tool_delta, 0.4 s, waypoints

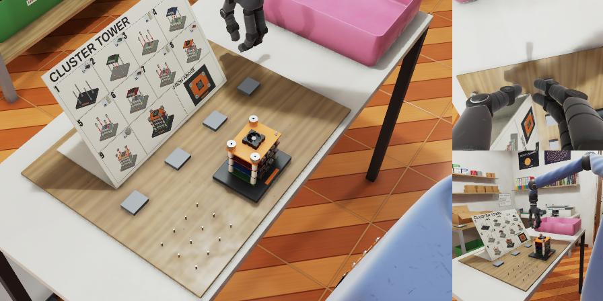R 38 978 1139, -2 100 -7, 64 -5 -77, 20, tips 0 -22 177, 15 21 178, -15 21 178. Camera 1088, 0 78 62, 100 0 0

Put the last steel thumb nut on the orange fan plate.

R474348538503498532501t500500500i500500500m500500500
